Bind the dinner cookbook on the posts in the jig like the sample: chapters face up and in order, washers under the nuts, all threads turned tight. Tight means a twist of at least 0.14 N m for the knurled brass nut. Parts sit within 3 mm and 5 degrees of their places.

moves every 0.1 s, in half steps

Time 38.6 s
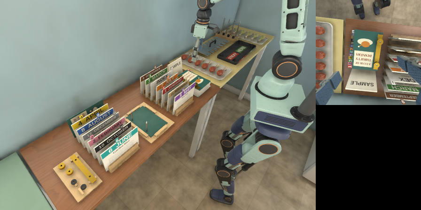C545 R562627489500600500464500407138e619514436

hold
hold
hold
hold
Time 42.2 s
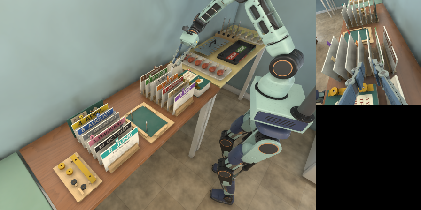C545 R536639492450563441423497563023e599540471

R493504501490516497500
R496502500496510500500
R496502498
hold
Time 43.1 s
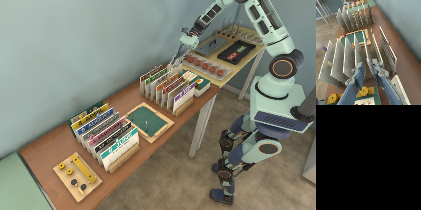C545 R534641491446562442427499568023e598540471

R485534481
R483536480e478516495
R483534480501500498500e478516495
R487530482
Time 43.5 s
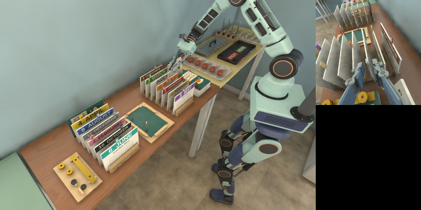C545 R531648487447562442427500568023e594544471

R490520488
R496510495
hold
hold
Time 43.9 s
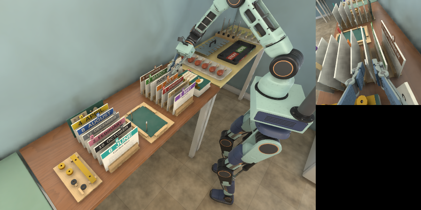C545 R529651486447562442427500568023e593545471

R500500500500500500476
hold
hold
hold
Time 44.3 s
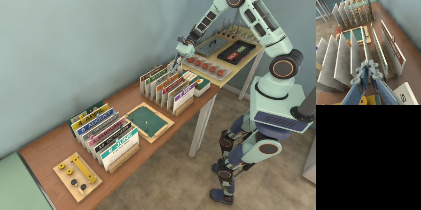C545 R529651486447562442427500568003e593545471

hold
hold
hold
hold
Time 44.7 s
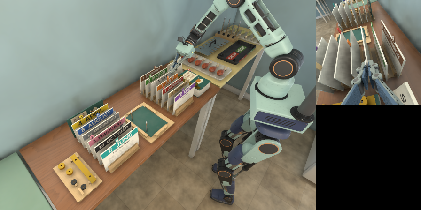C545 R529651486447562442427500568003e593545471

R502476501
R500448500
R498426499
R496416498497502501500
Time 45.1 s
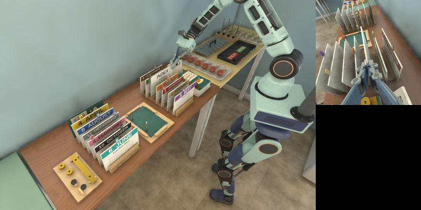C545 R529639486447562443427500568003e596540468

R486416493488508501500
R477422484479512501500
R465432477473516500500
R458438472470520501500
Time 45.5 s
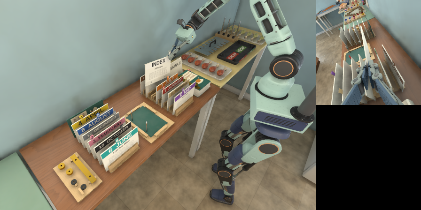C545 R524623482441554440434511574003e600534464

R457444466469522500500
R456448459469522500500
R459460454469522500500
R463470449469522500500
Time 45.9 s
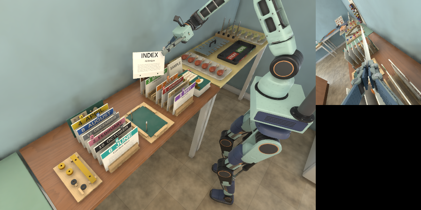C545 R514613473431540440447530580003e601530460

R470482440469522500500
R478494434469522500500
R483506428469522500500
R486514423469520500500e490494479
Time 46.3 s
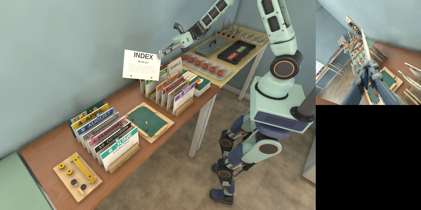C545 R509613458421526445461549578003e603528456

R489520420469520500500
R491522417469520500500
R495526419470520498500
R496528417470520498500
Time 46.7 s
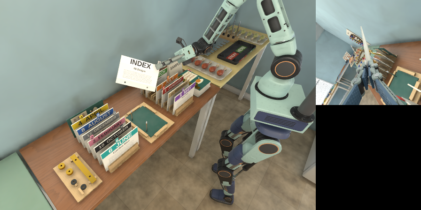C545 R508618440413515453474566570003e599528452

R496528417469520500500
R497530419470522501500
R500532421469522500500
R502534422470520498500
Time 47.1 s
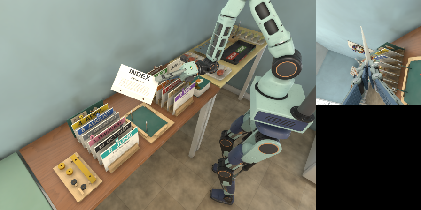C545 R507625423406506466484581556003e590533450

R503536429470520498500
R506540436469520500500e432564483
R513546444469520500500e429578486
R521550455470520501500e433594508
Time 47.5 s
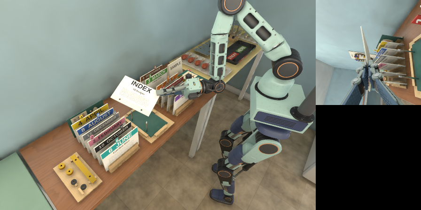C545 R509634409402500480493592538003e576547447

R530556473470520501500e441618539
R536564487469520500500e452642558
R535568498469518500500e469654565
R533570506469520500500e485658564
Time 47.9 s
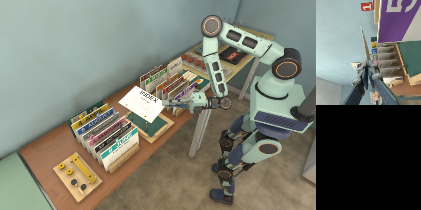C545 R517648407400498497498599516003e565576457

R526566511470518501500e504652558
R518556509475516501500
R511540506482510500500e518592530
R504522500492504498500e521558529
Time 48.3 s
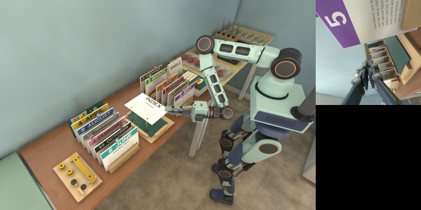C545 R520659409400499508499600500003e567603466

R501512503498502499500e516534522
Re511520513
hold
hold
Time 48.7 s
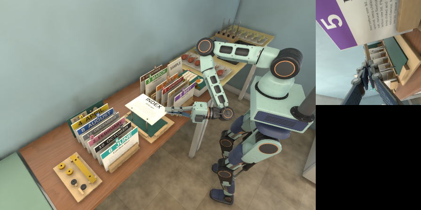C545 R520660409400499508499600500003e569608470

hold
hold
R498502499
R496506498e509518509
R494508499e513524514
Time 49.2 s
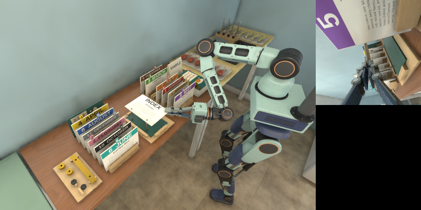C545 R520661408400500508500600500003e570609471

R496504500e512522511
R498502499e511516510
Re511514513
R500500500
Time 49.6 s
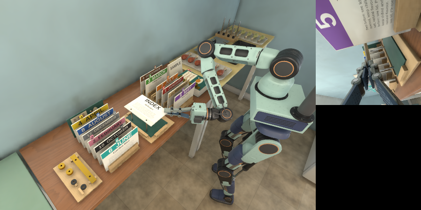C545 R519661409400499508499600500003e573613474

hold
hold
R499504502e507512504
R499508502e512520508
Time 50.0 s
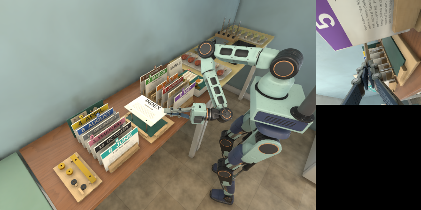C545 R519662409400499508499600500003e573614474

R500514500499500502500e513528509
R500520500500500500500e514530507
R500530500506500497500e517532511
R500536500511500492500e521532515
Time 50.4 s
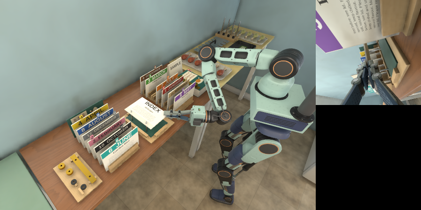C545 R519667409400501508501600503003e576620476

R500536500510500489500e526534516
R501532498510500489500e526532516
R500530500509500491500e514522507
R498526499508500493510
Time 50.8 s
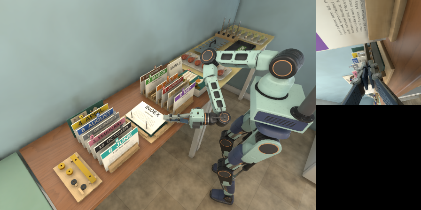C545 R519674409401508509509599510004e581627479

R498516499505498496507
hold
R502500501
hold
hold
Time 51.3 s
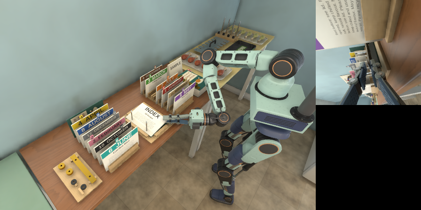C545 R519676408401509508510599512013e581627479

hold
R519498498
R540496496
R550494494504498500500
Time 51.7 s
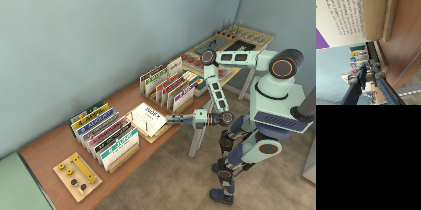C545 R524675408401509508510599512013e581628479

R548490493509494500500e512510506
R535482489517486502500e514494516
R518474487524480501511e504466518
R497468485529476501500e507450526
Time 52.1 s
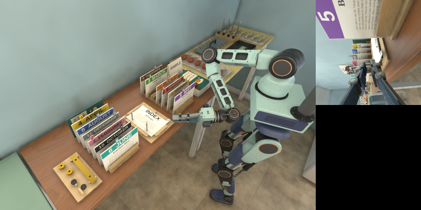C545 R531671405400508498507596527015e583625481

R482464482530476502500e502438526
R473458482530476502500e490416515
R466458478530474499500e486398506
R462454478530474499500e487386500
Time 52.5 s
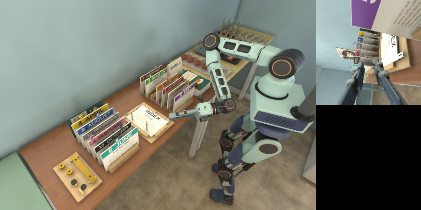C545 R524662401402510482500587549024e582608485

R462454483529476501500
R460452482529476501500
R460452482530474502500
R459454483531474500500e510368472
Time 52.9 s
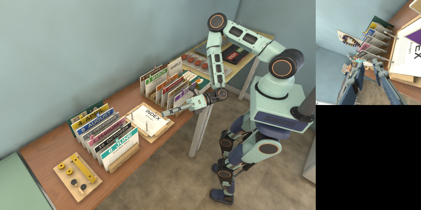C545 R516652397407514466488574566024e581583483

R457456487530476499500e514370460
R454456490529476501500e521384459
R453462491529476501500e526404466
R447468498530474499500
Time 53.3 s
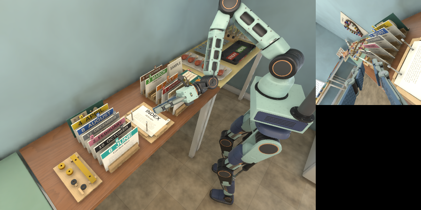C545 R505643395414523454474558577024e585558475

R447474502530476499500
R444482507529476501500
R443488506529476501500
R438492511530476502500
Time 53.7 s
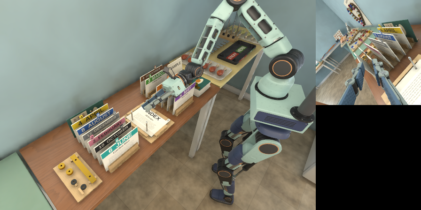C545 R493639396423533445459540582024e589549471

R440494512529476501500
R448498514525478499500
R457500514522482500500
R462500512520486501500e496540529
